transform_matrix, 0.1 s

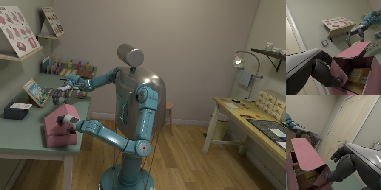R 546 -49 966, 19 50 -85, 74 49 46, 46, tips 16 16 124, 22 76 126, 4 77 125. L 547 161 925, 26 -63 -73, -65 44 -62, 46, tips 15 -16 124, 21 -78 125, 4 -77 125. Base. Camera 721 1292 1570, -46 -82 -34, -89 43 16
right matrix: -0.645 0.741 0.188 0.546 0.713 0.494 0.498 -0.049 0.276 0.456 -0.846 0.966; gripper: 0.046; thumb: 0.016 0.016 0.124; index: 0.022 0.076 0.126; middle: 0.004 0.077 0.125
left matrix: -0.710 -0.654 0.260 0.547 -0.637 0.439 -0.634 0.161 0.300 -0.616 -0.728 0.925; gripper: 0.046; thumb: 0.015 -0.016 0.124; index: 0.021 -0.078 0.125; middle: 0.004 -0.077 0.125
base: 0.000 0.000 0.000

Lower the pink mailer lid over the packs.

right matrix: -0.562 0.813 0.154 0.537 0.792 0.475 0.383 -0.035 0.238 0.337 -0.911 0.997; thumb: 0.016 0.017 0.124; index: 0.021 0.076 0.125
left matrix: -0.710 -0.655 0.260 0.547 -0.637 0.438 -0.634 0.161 0.301 -0.616 -0.728 0.925; thumb: 0.016 -0.016 0.124; index: 0.021 -0.077 0.125
